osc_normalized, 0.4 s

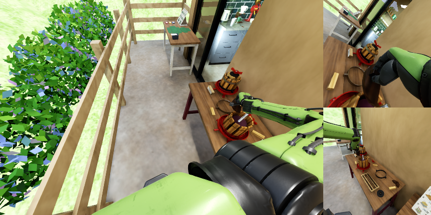R 366 -728 307, 14 -34 -93, 66 -67 34, 11, tips 15 33 124, 24 60 125, 6 60 125, -10 42 56. Base. Head -23 53. Camera 119 -30 901, 56 -24 -80, -39 -92 0

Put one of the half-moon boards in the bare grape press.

[-0.089, 0.128, -0.151, 0.128, 0.165, 0.376, 1.00, 0.000, 0.000, 0.000, 0.000, 0.000, 0.000, 0.000, 0.000, 0.000, 0.000, 0.000, 0.000, 0.000, 0.000, 0.000, 0.000, 0.000]
